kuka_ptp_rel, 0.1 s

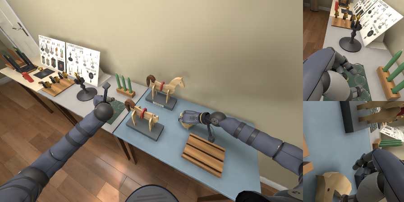R joints 21 58 -47 101 73 -29 -72, 522 -260 57, 57 -9 -82, 15 99 0, 38, tips 15 11 125, 15 83 126, 6 44 74, -10 41 66, -21 39 60. L joints 29 31 -43 113 -12 -87 130, 605 196 213, 72 -29 -63, -36 -93 1, 13, tips 15 -27 124, 15 -66 125, 6 -44 74, -10 -41 66, -21 -39 59. Torso joints 759. Base. Camera 129 -7 689, 67 -6 -74, -8 -100 0

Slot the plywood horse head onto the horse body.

R: PTP_REL {A1 0.50, A2 -1.12, A3 -0.37, A4 -2.10, A5 1.48, A6 0.19, A7 -2.29}
R: GRIP(38.2)
L: PTP_REL {A1 -0.02, A2 0.02, A3 0.00, A4 0.06, A5 -0.01, A6 -0.03, A7 0.01}
L: GRIP(12.9)
